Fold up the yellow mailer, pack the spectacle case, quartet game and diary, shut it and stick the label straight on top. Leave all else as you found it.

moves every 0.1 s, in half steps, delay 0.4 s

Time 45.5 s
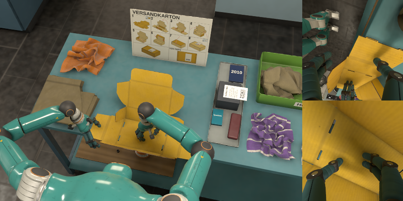C558 R485871432500600500405500468046t500468646i512531647m488531647e540814382 L424868434540591489501511599101t500560646i512441647m488442647e339804400

L584490492517540504500m500502500
L581492484517536502500m500502500
Ri500502502 L553496489513524501500
L527500493
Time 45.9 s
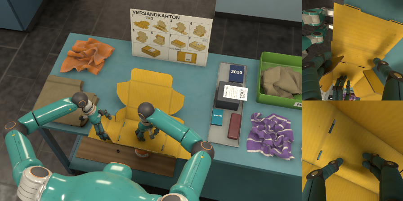C558 R485871432501600500405501468046t500468646i512531646m488531646e540814382 L436867444538592489510508599102t500560646i512441647m488440646e352807409

L510502498t500500499
L502502500500502500500
hold
Rm500512502 L500502500500500500500t500501500
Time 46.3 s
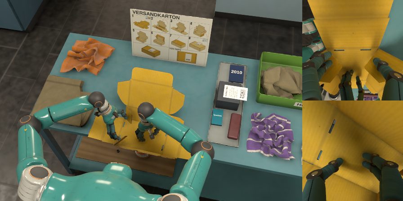C558 R485871432501600500405501468046t500468646i512531646m488531646e540814382 L452865442533594491535497594101t500560646i512441647m488442646e365808415

hold
hold
Lm500499500
hold
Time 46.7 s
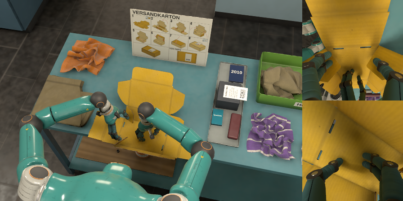C558 R485871432500600500405501468046t500468646i512531646m488531646e540814382 L453865441533594491536497593100t500559645i512441647m488442646e366808416

Lt500501500m500498501
hold
hold
Lm500499500
Ri500501502
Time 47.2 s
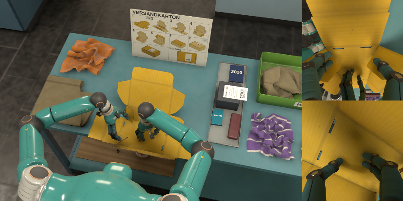C558 R485871432500600500405501468046t500468646i512531646m488531646e540814382 L453865441533594491536497593100t500560645i512441647m488442646e366808416

Lm500499499
L497502503t500496500i500504500m500501499
L468498512t500488500i500512500m500510499
L437492520i500512500m500511500
L415488525t500492500i500512500m500512500
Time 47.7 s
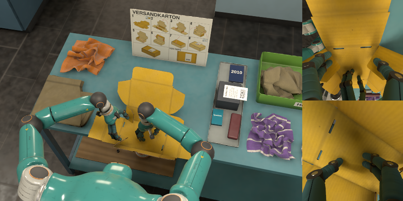C558 R485871432500600500405501468046t500468646i512531646m488531646e540814382 L453865441533594491536497593101t500560645i512441647m488442647e366808416

L407484525t500495500i500512500m500512500
L410474518495494497500t500496500i500512500m500512500
L423470506488486495500t500494500i500512500m500512500
L441482494475470492500t500493500i500505500m500505500
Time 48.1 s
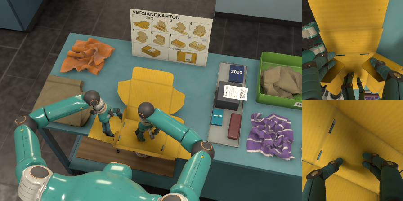C558 R485871432500600500405500468046t500468646i512531647m488531646e540814382 L443864444533594491536496593081t500549645i512452647m488451647e360806414

Rt500501500 L459500483464456486500t500491500i500505500m500505500
L464508480459448483500t500496500i500504500m500504500
L464508478457448484500t500487498i500513498m500513498
Rm500511503 L464506478456448482500t500495500i500501500m500502500
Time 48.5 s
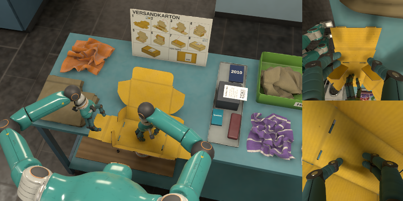C558 R485871432500600500405500468046t500468646i512531647m488531646e540814382 L425858446537592488528501596061t500544645i512466647m488465647e346801408

L464506478458448481500t500499500i500498500m500499500
L463508476459448483500t500501501
L463508476459448483500i500497500
Rt500499500 L463508476459450483500t500499500
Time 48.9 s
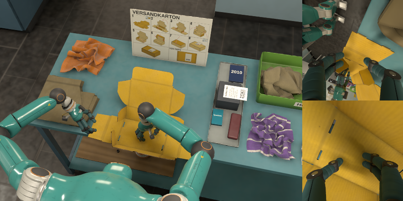C558 R485871432500600500405500468046t500468646i512531647m488531646e540814382 L417859441554581479493530595042t500533645i512474646m488473646e337801400

Rm500512502 L465508476459450483500
L465508476458448481500
L465506476461450483500
L468506477463456484500
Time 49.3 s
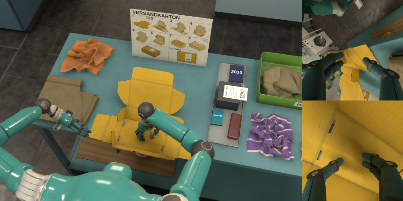C558 R485871432500600500405500468045t500468646i512531647m488531647e540814382 L409859436573566481464560572046t500533645i512470646m488470646e327801388

Ri500502501 L474506479470462487500
L485504489482478492500
hold
L500502502500500500500
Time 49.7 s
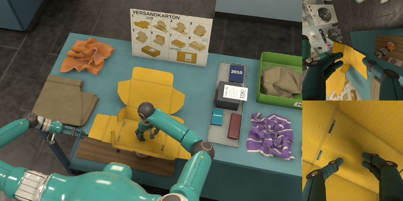C558 R485871432500600500405500468046t500468646i512531647m488531647e540814382 L402860430585552494453582533046t500532645i512469646m488470646e320799376

hold
hold
L497534505493498489500
L492568510484494477500
Ri500501501 L491590513480492470500
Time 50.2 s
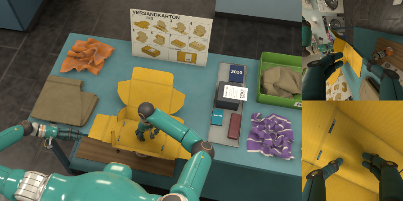C558 R485871432500600500405500468046t500468646i512531647m488531647e540814382 L399861428588547501453587517046t500532645i512469646m488470646e317797370

Rm500511502 L493598514480492470500
L510594516487494479500
L529580518494496491500
L555544507498500499500
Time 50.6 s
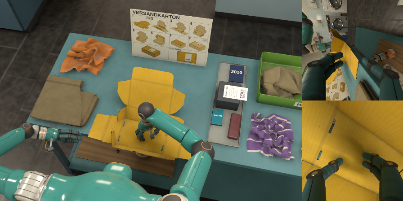C558 R485871432500600500405500468046t500468646i512531647m488531647e540814382 L398868429592540500461591511046t500532645i512469646m488470646e319807370

Rt500501500 L570500493500504502500
L554456493500512502500
L530428497499520502500
L523416503500528502500
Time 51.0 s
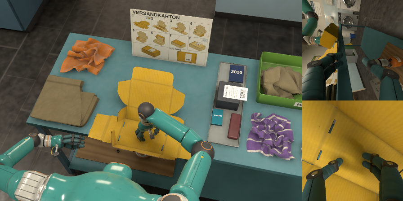C558 R485871432500600500405500468046t500468646i512531647m488531647e540814382 L400887432597524501476597500046t500532645i512469646m488470646e332828373

L530418503500532500500
Rm500511501 L541424508498530500500
L551432516501526504500m500498501
L560444527501516506500m500497501
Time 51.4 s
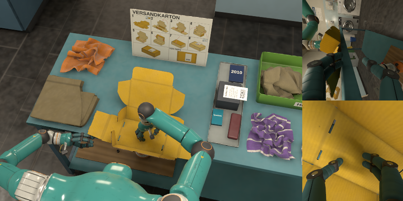C558 R485871432500600500405500468046t500468646i512531647m488531647e540814382 L412880430597524492476597502046t500532645i512469646m488470646e332825377

Rt500499500 L568454535501506506500
Rm500510502 L573464536502498508500
L574472531503492512500
L566478519507490521500
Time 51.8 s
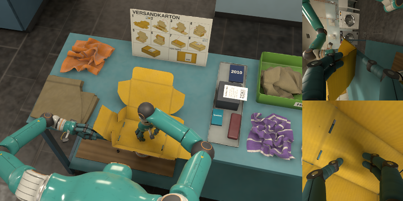C558 R485871432500600500405501468046t500468646i512531646m488532646e540814382 L420863432592526472475597508045t500532645i512469646m488470646e335818388

L555484507510492531500
L549494498510496541500m500498500
L540502488511498545500
Rm500509503 L505494470509492529500
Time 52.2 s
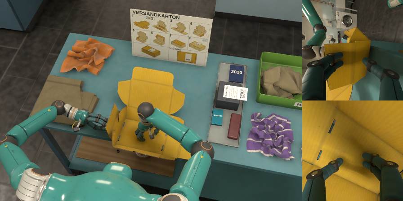C558 R485871432501600500405501468046t500468645i512531646m488532646e540814382 L436854439590532472469595509046t500532645i512469646m488469647e341815397

L467486448505488511500
L445482433506492509500
L442480430514498513500
L449482434516502515500m500501500
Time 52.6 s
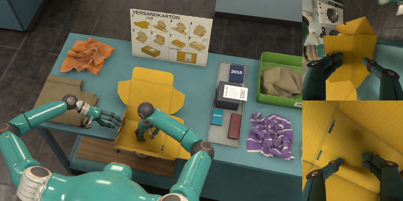C558 R485871432501600500405501468046t500468645i512531646m488532646e540814382 L447853439579558478444581515047t500532645i512469646m488468647e344802406

L458486444512504514500
L474492469506504509500
L492498492m500501500
hold
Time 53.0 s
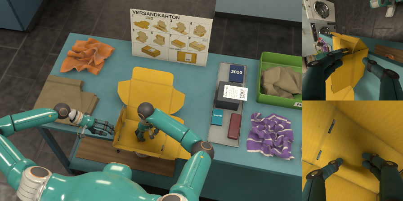C558 R485871432500600500405500468046t500467645i512530646m488531646e540814382 L436849426574567488435574517047t500532645i512469646m488468647e331789397

Ri500502502
hold
hold
R504510493t500492500i500512501m500519501 L519498512506512515500
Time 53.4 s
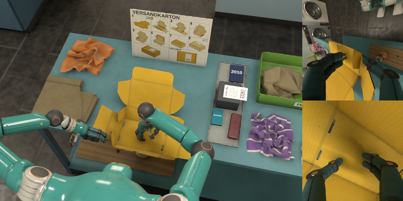C558 R485871432500600500405500468046t500468645i512531646m488531647e540814382 L430847418569572491431569523046t500532645i512469646m488468647e327781392

R504492493t500483500i500523500m500530499 L537496524514524532500
R499464494t500477500i500534498m500540496 L549496533519530543500
R497434497t500479500i500526498 L554494536520534549500
R495418495t500485500i500512499m500507499 L556494536521534551500
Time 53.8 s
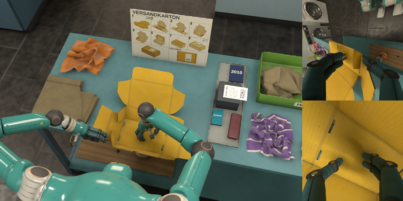C558 R485871432500600500405500468047t500467645i512531647m488532647e540814382 L431847418568573490430568524046t500532645i512469646m488469647e327781392

R496410491i500501500m500495502e511436518 L558498535523536550500
R503422470m500492502e529422509 L558498535523536550500
R515444451e546428495 L559502533520534547500
R540466445e560448477 L570516526512524532500
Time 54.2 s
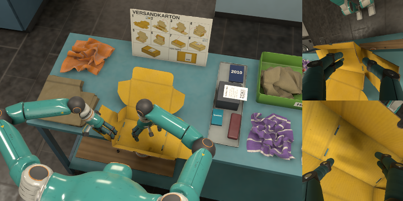C558 R485861431503600500405502468107t500443646i512563646m488570644e541811384 L441846425538592489422538549046t500532645i512469646m488469647e344783409

R566484449e571474460 L579532520506510515500
R582492455 L580542517503504505500
R588500462499498502500 L571554513
R579510477504484507500 L543572506
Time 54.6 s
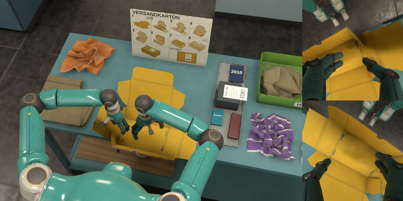C558 R487845424503600501406503467108t500437646i512563647m488563646e547796385 L454846433502600499431502572046t500532645i512469646m488469647e375779424

R568520492511470512500 L515590501
R557530507518456514500 L500582500
R552536518521448518500e547524425 L498560500
R550540521524444521500 L500542498
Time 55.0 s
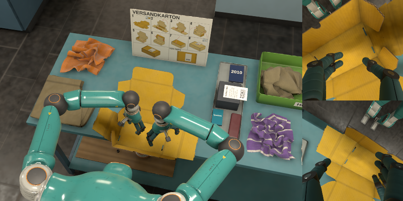C558 R505843415501600501406502465108t500437646i512563647m488563646e564791374 L470856437497600500433498574046t500532645i512469646m488469647e397784425

R550542521524444521500 L500534498
R551540523524444521500 L498530500
R549540525524444521500 L496530501
R547536525523450519500 Li500498502m500497502
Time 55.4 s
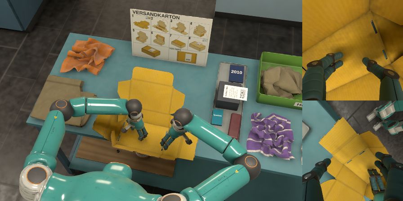C558 R517850417487598513424498435108t500437646i512563647m488563646e576794358 L470871437497600500433498574046t500532645i512469646m488469646e401793424

R540530521520458516500 Lt500499501m500496502
R524516513512474507500 Li500497502
Li500497503m500495503
hold
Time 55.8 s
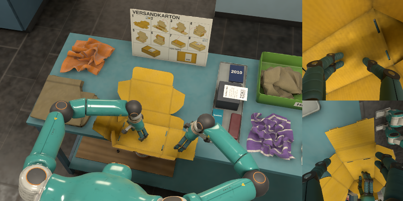C558 R527858421465592519457502410108t500437646i512563647m488563646e582798345 L471871436499600501433499574045t500533645i512471645m488471645e401794423

Lt500499501i500496503m500494503
hold
Lt500498501m500493503
R501498506
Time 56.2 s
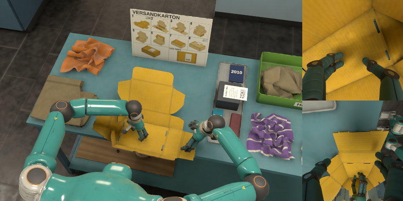C558 R531861423457588519472507404108t500437646i512563647m488563646e582802342 L471871436499600501433499574044t500533645i512470646m488471645e401794424

R502498508 Lt500499500i500495502
Li500495502m500492502
hold
hold
R501510520500500502500t500501500i500498500m500498500 Li500495502
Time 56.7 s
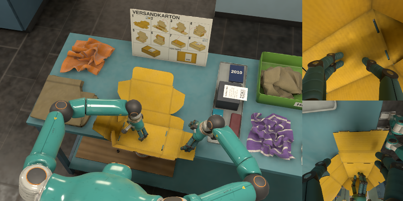C558 R531861423457588519471507404108t500437646i512563647m488563646e582801342 L471871437499600500433499574044t500532646i512470646m488471646e401794424

R499520539t500503501i500496501m500496501 Lm500491502
R495522555t500501500i500499500m500499500 Li500494502
R487520563t500505501i500495501m500495501 Lm500491503
R459516541t500499499i500501500m500501500 Lm500490503
R433510504m500501500
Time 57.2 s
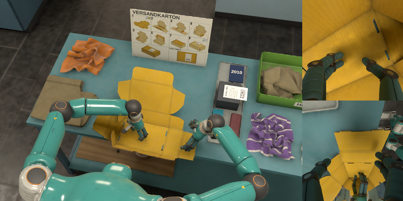C558 R531861425457588519471507404108t500437646i512562647m488562646e581802344 L471871437499600500433499574044t500532646i512470646m488470646e400794424

R435500462
R447496437 Lt500501500
R439498451 Lm500490503
R428500485
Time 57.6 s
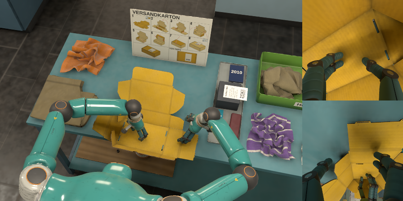C558 R526866435456588519472506404101t500441646i512559647m488559647e575807354 L471871437499600500433500574044t500531646i512469646m488470646e400794424

R434500506t500502501 Li500493503m500489503
R453500509498498500500 Lm500488503
R498496499492506500500t500503501
R548494486484516500500
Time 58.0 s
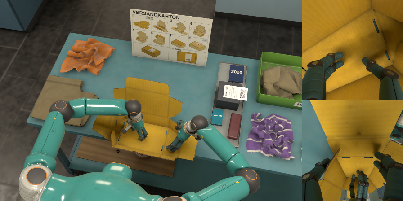C558 R512865425457588520471507405107t500437645i512561647m488560647e577807350 L471871437499600500433500574044t500532645i512470646m488471646e400794424

R578490475480522501500
R587490468478526501500t500499500 Li500493502m500488502
R586500463482522500500 Lm500487502
R578514456487514499500 Lt500502500
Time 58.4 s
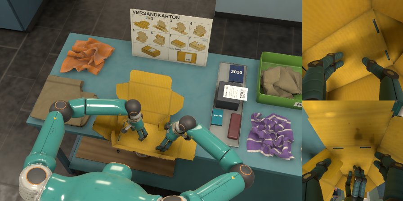C558 R504864425457589519469505405105t500439646i512561647m488560647e574808355 L471871437500600499433500574044t500531645i512469647m488470646e400794424

R561524446492506500500
R540526443 Lt500502501
R499520453 Lt500502501
R462512472
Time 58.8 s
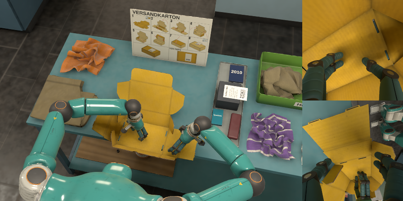C558 R521863418460591513452492412105t500438646i512561647m488560647e581803345 L471871437500600499433500574044t500531645i512469647m488470646e400794424

R449508512 Li500493502m500487503
R457502550 Lm500486503
R477496574500498500500
R490492579501494498500
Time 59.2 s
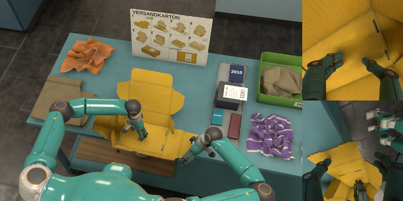C558 R529867406460591511450489414105t500438646i512561647m488560647e585800334 L471871437500600500433500574045t500532645i512469646m488470646e400794424

R469490567509480494500
R441490552514464488500
R425492537513460486500m500498500 Lt500503501
R425492531514464488500
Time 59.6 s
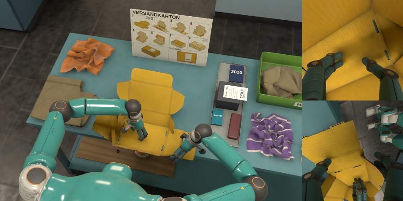C558 R520867413460591511451489414106t500438646i512561647m488562647e581805343 L471871437499600500433500574045t500531645i512469647m488470646e400794424

R447496519509476494500m500498500 Lm500485502
R474500511503488497500t500500499
hold
R499502504
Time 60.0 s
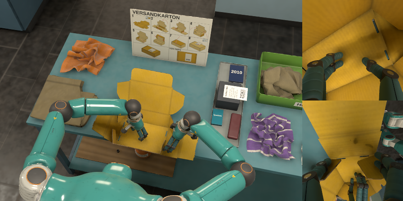C558 R509865425465593509471499404106t500438646i512561647m488562646e572806358 L471871437500600500433500574045t500531645i512469647m488470646e400794424

Rt500499500
Lt500504500
Rm500500501
Rt500499500
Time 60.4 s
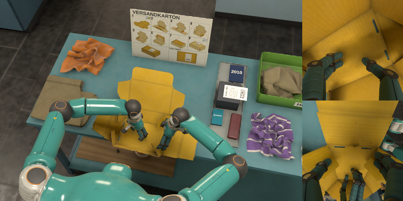C558 R502864427467594509483503401104t500439645i512561647m488560646e568807364 L471871437499600500433500574045t500531646i512469646m488469646e400794424

Lm500485503
Lt500502501
Rt500499500
Rm500501500
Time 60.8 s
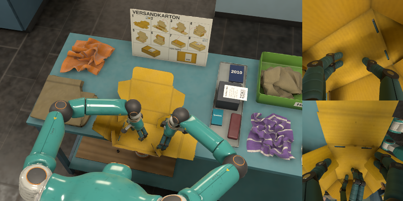C558 R501864427467594509483504402105t500439645i512561647m488560647e568807364 L471871437499600500433500574046t500533645i512469646m488469646e400794424

Lt500501501
Rt500499500m500501499
Li500494502
Lt500501500
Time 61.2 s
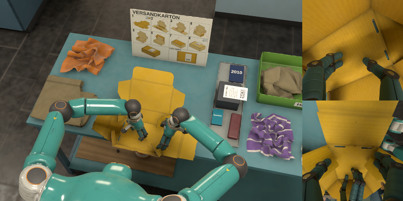C558 R501864427467594509483504402105t500438645i512561647m488560647e568807364 L470871437499600500433500574047t500533646i512468647m488469646e400794424

Li500495502
Rm500501500
R500504502
R500506502
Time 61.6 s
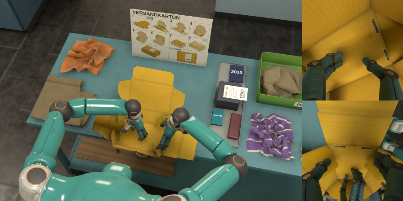C558 R501864427467594509483504402106t500438645i512561647m488560647e568807364 L470871437499600500433499574047t500533646i512468647m488469647e400794424

R502506501500500500500
Lt500501500
Lt500499500
Rt500501500
R518500500 Li500496502
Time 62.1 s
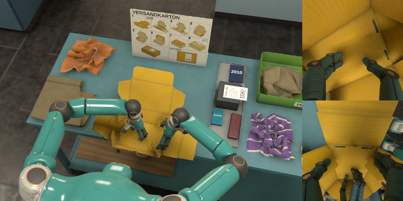C558 R501864427467594509483504402106t500437645i512561647m488561646e568807364 L470871437500600500433500574047t500533646i512468647m488469647e400794424

R547496491e527482475 Lm500485502
R574492482
R589490476
R586484475499500504500
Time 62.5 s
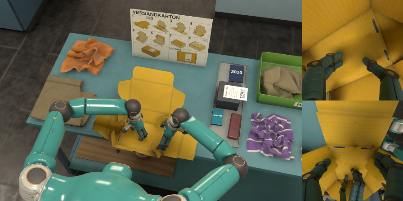C558 R502864427467594509483504402106t500438645i512561647m488561646e568807364 L470871437500600500433500574047t500533646i512468647m488469647e400794424

R573474478500500508500
R538490489501502522500 Lt500499500i500497502
R491524504503504545500
R466544514503506555500
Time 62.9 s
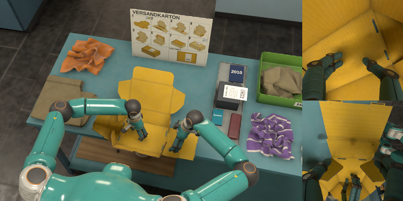C558 R518862422466594510483504402105t500438645i512561647m488561647e576802355 L470871437500600500433500574047t500533646i512468647m488469646e400794424

R461546518503508553500
R473532515501506539500
R489516507 Lt500498500
R499504504501500504500 Li500498502
